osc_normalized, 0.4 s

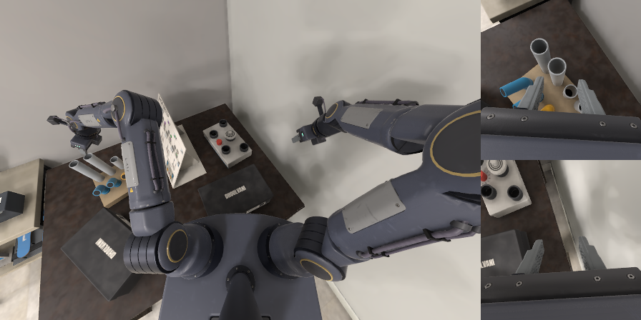R 451 -246 337, 41 13 -91, 30 -95 0, 53. L 455 674 269, 2 60 -80, 100 -7 -3, 50. Base. Head 0 59. Camera 41 1 847, 52 0 -86, 0 -100 0

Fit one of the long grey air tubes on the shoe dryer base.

[0.000, 0.000, 0.000, 0.000, 0.000, 0.000, 0.04, -0.036, 0.142, -0.221, 0.035, -0.027, 0.085, 0.08, 0.000, 0.000, 0.000, 0.000, 0.000]
